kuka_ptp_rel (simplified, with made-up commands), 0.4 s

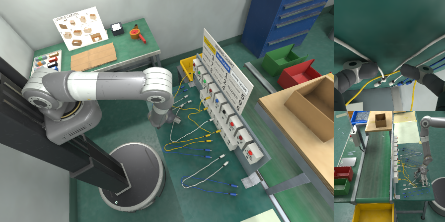R joints 32 87 15 110 -26 -42 -97, 516 25 764, 49 37 -79, -36 91 20, 34, tips 0 -30 157, 30 124 157, 0 28 160, -30 125 157. Torso joints 987. Base. Camera 286 -576 1781, 17 53 -83, 87 -48 -13

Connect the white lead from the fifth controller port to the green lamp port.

PTP_REL {A1 2.60, A2 0.04, A3 -1.69, A4 1.81, A5 -2.38, A6 -1.72, A7 0.27}
GRIP(34.5)
